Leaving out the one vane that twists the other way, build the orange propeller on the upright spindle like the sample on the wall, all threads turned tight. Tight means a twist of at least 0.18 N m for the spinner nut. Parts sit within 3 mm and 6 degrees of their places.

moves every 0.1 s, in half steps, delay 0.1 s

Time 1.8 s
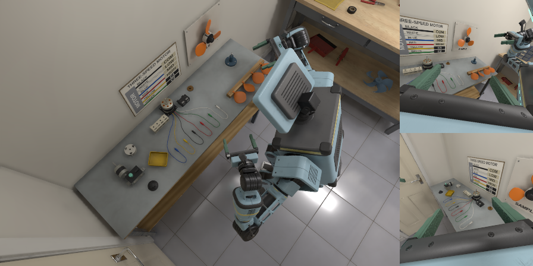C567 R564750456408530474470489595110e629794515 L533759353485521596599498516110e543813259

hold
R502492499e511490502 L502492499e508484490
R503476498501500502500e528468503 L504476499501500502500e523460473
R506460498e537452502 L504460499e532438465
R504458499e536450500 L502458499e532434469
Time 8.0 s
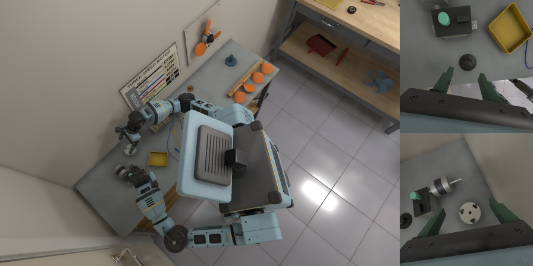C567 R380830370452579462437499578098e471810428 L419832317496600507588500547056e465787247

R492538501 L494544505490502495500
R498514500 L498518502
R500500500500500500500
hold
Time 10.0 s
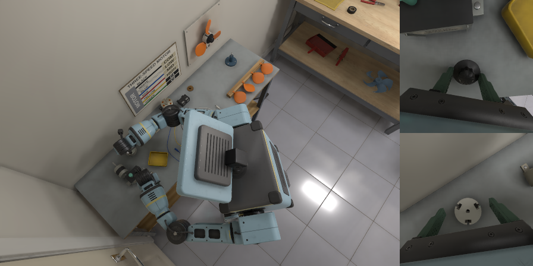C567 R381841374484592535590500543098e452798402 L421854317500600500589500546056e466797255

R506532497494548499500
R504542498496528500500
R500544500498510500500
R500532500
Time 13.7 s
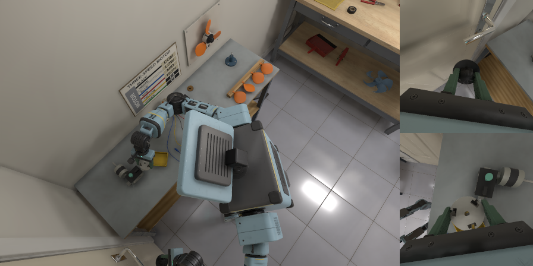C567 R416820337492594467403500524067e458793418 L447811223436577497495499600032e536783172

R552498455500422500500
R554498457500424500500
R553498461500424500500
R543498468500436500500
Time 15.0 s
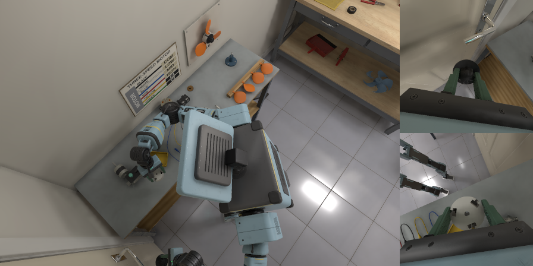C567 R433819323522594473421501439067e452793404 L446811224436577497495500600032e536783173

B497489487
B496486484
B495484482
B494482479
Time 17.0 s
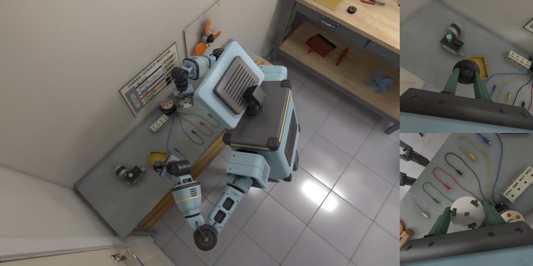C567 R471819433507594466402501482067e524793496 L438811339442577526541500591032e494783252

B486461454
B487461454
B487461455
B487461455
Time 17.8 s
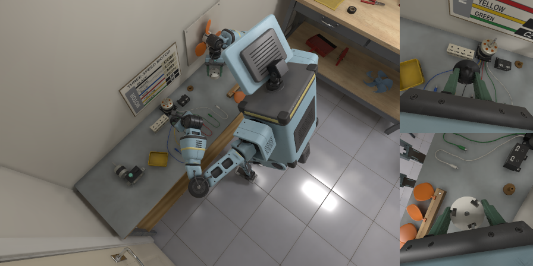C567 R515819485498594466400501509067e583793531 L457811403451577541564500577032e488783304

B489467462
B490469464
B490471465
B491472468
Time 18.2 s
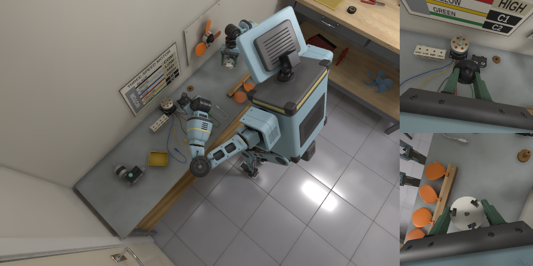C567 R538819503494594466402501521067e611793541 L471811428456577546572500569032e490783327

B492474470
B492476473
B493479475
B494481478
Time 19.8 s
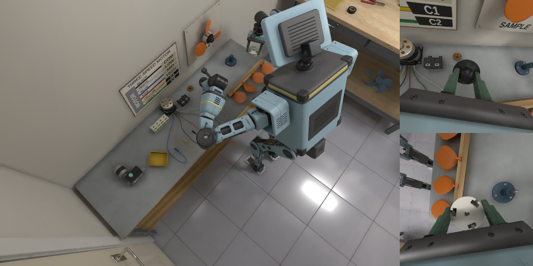C567 R576819525488594468407501538067e655793550 L497811464465577553583500555032e498783361

R460510539
R441516554501502503500
R435518562
R445516556
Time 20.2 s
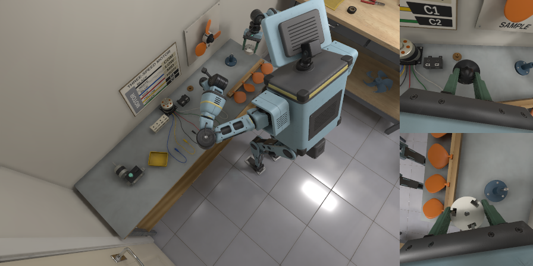C567 R568821532487594468408501538067e649793548 L497811464465577553583500555032e498783361

R459510540503502504500
R476506522
hold
hold
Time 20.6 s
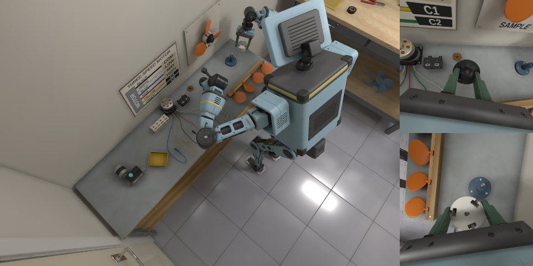C567 R559824541486594469408499539067e641791546 L497811464465577553583500555032e498783361

hold
R476498491
R452498480
R435500469501500498500
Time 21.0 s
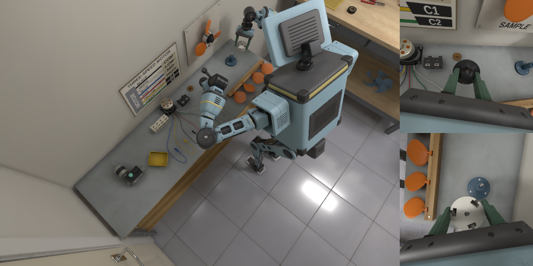C567 R558824541485594469408498539067e640790545 L497811464465577553583500555032e498783361

R433502468
R448506475
R469512486
R487514494500502500500
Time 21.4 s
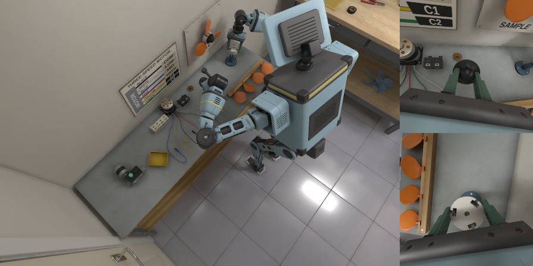C567 R544824534486594469408499539067e627788538 L497811464465577553583500555032e498783361

R496510498
R499510502
R502510501
R502512501
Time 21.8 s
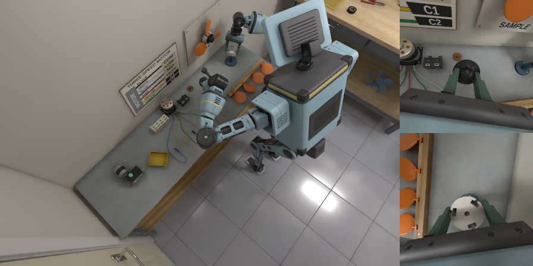C567 R543827534486594469408499540067e625788537 L497811464465577553583500555032e498783361

R502512501
hold
R500502500
hold
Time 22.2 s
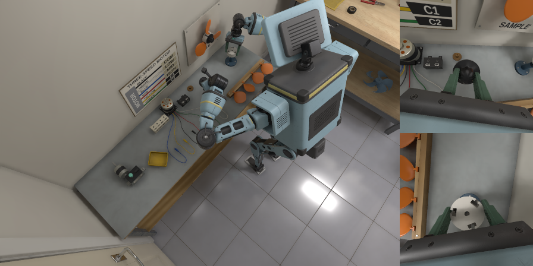C567 R543829534486594469408499540067e626790537 L497811464465577553583500555032e498783361

hold
R500510500
R500520500
R501526503
R501524503
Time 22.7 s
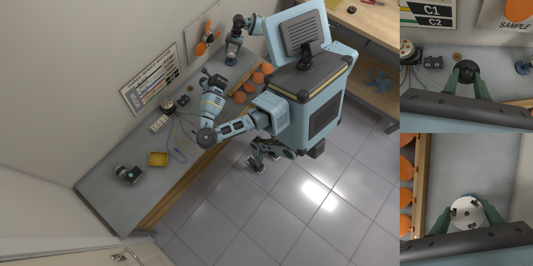C567 R543831533486594469408499540067e626791537 L497811464465577553583500555032e498783361

R501518503
R501514503
hold
hold
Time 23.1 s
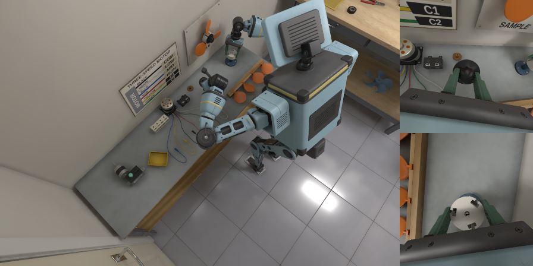C567 R543836533486594469408499540067e626793536 L497811464465577553583500555032e498783361

hold
R501500503500500500522
hold
hold
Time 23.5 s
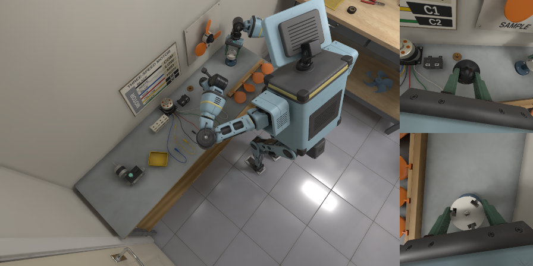C567 R543836534486594469408499540073e626793536 L497811464465577553583500555032e498783361

hold
R499484497
R499458497
R511446492506512496500
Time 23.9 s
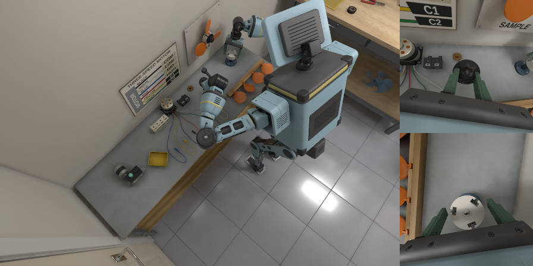C567 R543835534486594469408499540089e626792537 L497811464465577553583500555032e498783361

R531454477515532492500
R549468466519550487500
R562484458521560483500
R566496454521564479500
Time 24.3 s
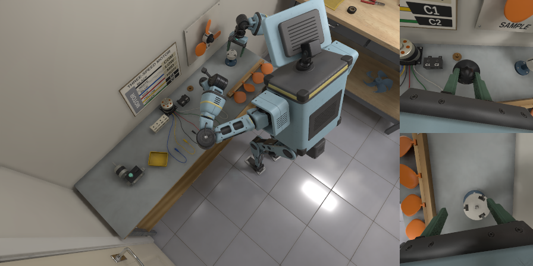C567 R550825528486598483422500563089e634788542 L497811464465577554583500555032e498783361

R567502452520566476500e515478511
R568502450516568475500e506450510
R570502449512568470500e502432505
R571502447508568468500e494428499
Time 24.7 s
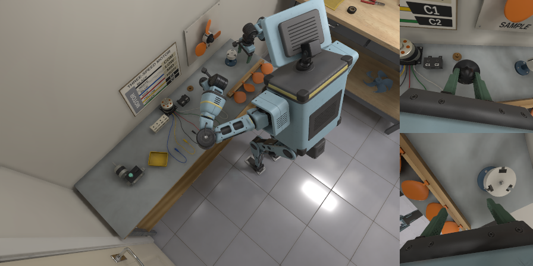C567 R563825519497600500456499590089e636783544 L497811464465577553583500555032e498783361

R569504446506568469500e492442494
R568510446502568468500e494460495
R561516449497568468500e494482495
R553532452493568468500
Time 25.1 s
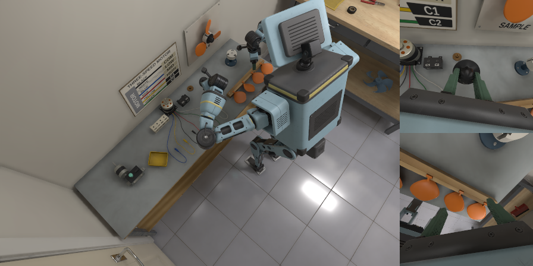C567 R578825507520598500505499600089e636771544 L497811464465577554583500555032e498783361

R541544460489568471500
R533558467486564473500
R524554474486554478500
R516544481490542484500
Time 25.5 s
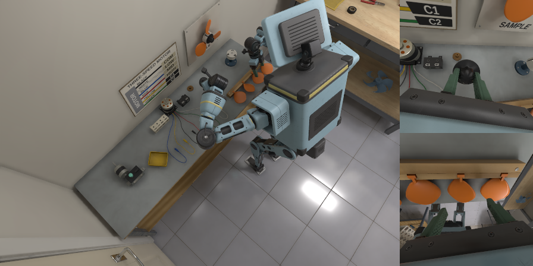C567 R588836498536590475556500583089e638780545 L497811464465577553583500555032e498783361

R506524492494522493500
hold
hold
R494504493500498500500
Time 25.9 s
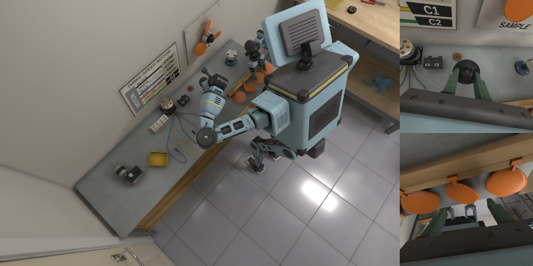C567 R590841496537587466568500574089e640783546 L497811464465577553583500555032e498783361

R493512488
R495532491
R499550497
R500548500
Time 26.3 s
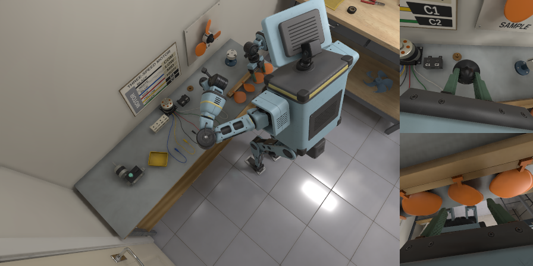C567 R589846494537587467567500574089e638787544 L497811464465577553583500555032e498783361

R500532500
R499514502
R500506500
hold
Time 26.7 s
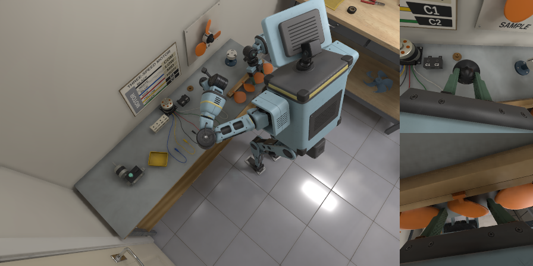C567 R589852494537587467567500574089e637789544 L497811464465577553583500555032e498783361

hold
hold
R499500502
hold
hold
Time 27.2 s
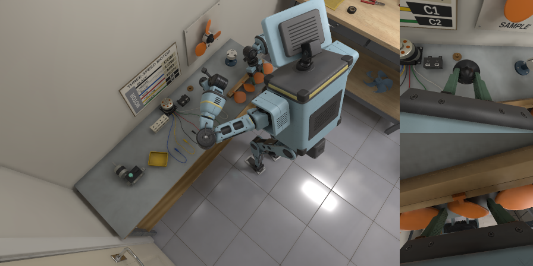C567 R589852495537587467567500574089e637789544 L497811464465577553583500555032e498783361

hold
R500500500500500500494
hold
hold
R500500500500500500494
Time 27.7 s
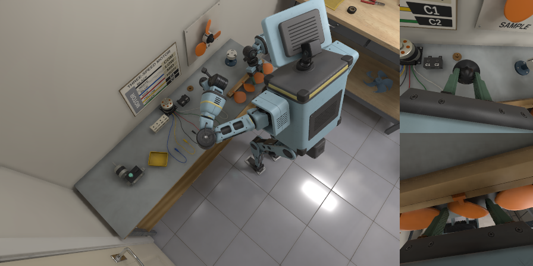C567 R589852495537587467567500574083e637789544 L497811464465577553583500555032e498783361

hold
R500500500500500500494
hold
R500500500500500500494
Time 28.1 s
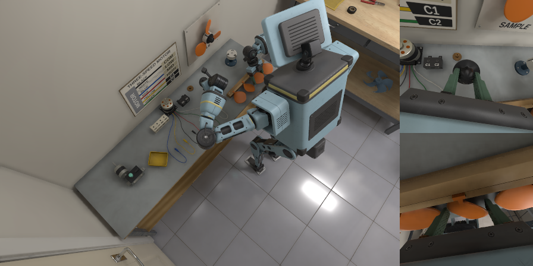C567 R589852495537587467567500574079e637789544 L497811464465577553583500555032e498783361

R502498501498498499500
R502494501495498496500
R502488501495498496500
R502480501
R500466500
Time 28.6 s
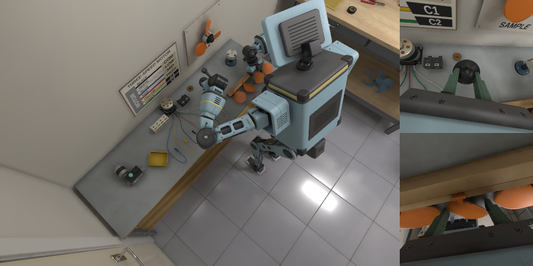C567 R589850495540585465566500575079e637788544 L497811464465577553583500555032e498783361

R497450501500504500500
R487436505500520500500
R471426511500544500500
R452426517500564500500
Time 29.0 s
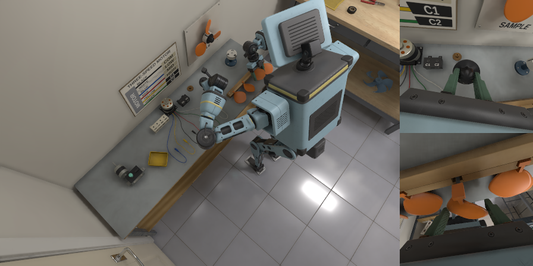C567 R588840495537585463570500571079e638784545 L497811464465577553583500555032e498783361

R441438523500572500500
R429458529500574500500e514472507
R419474535500574500500
R412486542503572499500
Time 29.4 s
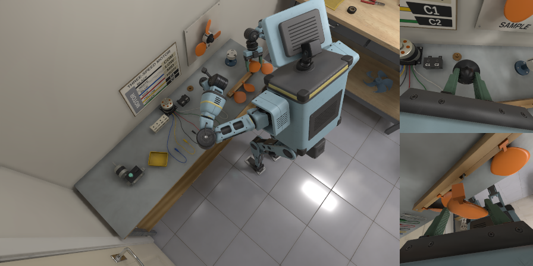C567 R575827500514585450596500527079e642777547 L497811464465577553583500555032e498783361

R408496545503572499500
R407500547502574501500
R406502549502574501500
R405502551502574501500
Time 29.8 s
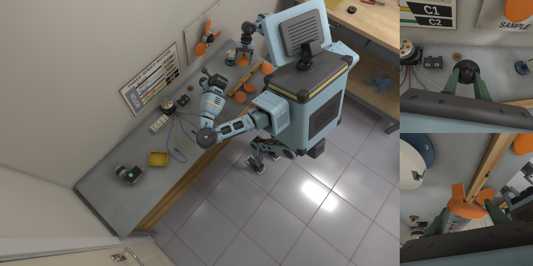C567 R556825510487585450596499473079e640775546 L497811464465577553583500555032e498783361

R405502551503574499500
R407502551503574499500
R409504552503572499500
R421512547502566501500
